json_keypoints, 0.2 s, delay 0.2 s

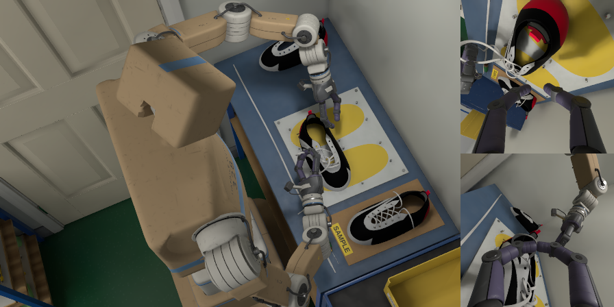R 344 60 121, 31 95 2, 53 -19 83, 0, tips 0 -8 131, 0 4 132. L 461 112 123, 4 -56 -83, 75 56 -35, 20, tips 0 19 146, 0 -18 146. Base. Camera 51 -580 1660, 5 43 -90, 92 -37 -12
{"right": {"points": [307.2, -54.0, 117.7, 339.1, 61.9, 112.3, 349.6, 58.1, 128.9], "thumb": [0.0, -7.5, 130.8], "index": [0.0, 4.4, 131.6]}, "left": {"points": [456.3, 179.2, 222.3, 476.0, 123.0, 116.2, 446.0, 100.4, 130.2], "thumb": [0.0, 18.8, 145.7], "index": [0.0, -17.8, 146.4]}, "base": [0.0, 0.0, 0.000]}

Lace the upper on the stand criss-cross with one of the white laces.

{"right": {"points": [307.7, -53.1, 114.2, 339.6, 62.9, 108.9, 350.2, 59.0, 125.5], "thumb": [0.0, -1.3, 126.9], "index": [0.0, -5.9, 125.1]}, "left": {"points": [456.4, 179.1, 222.3, 475.9, 122.8, 116.2, 446.0, 100.3, 130.2], "thumb": [0.0, 19.3, 145.5], "index": [0.0, -18.6, 146.5]}, "base": [0.1, 0.0, 0.000]}
